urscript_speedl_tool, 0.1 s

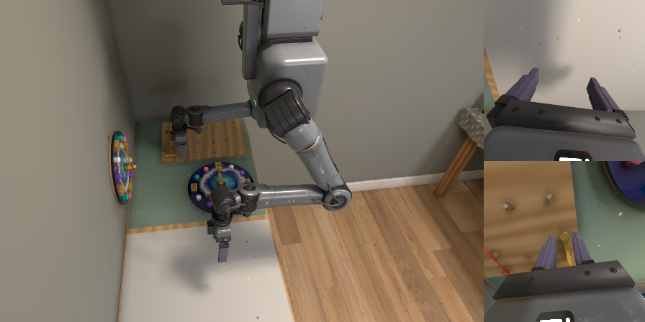R -253 1181 1233, 0 100 0, 15 0 -99, 33. L -48 1062 638, -6 98 -19, 22 -18 -96, 94. Base. Camera 1233, 2 71 70, 100 -3 0

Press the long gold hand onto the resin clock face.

speedl(in_tool([0.001, 0.001, 0.046, 0.00, 0.00, 0.00]), a=5) # right
rq_move(166) # right
speedl(in_tool([0.000, 0.000, 0.000, 0.00, 0.00, 0.00]), a=5) # left
rq_move(0) # left
set_base([0.000, 0.000, 0.00])
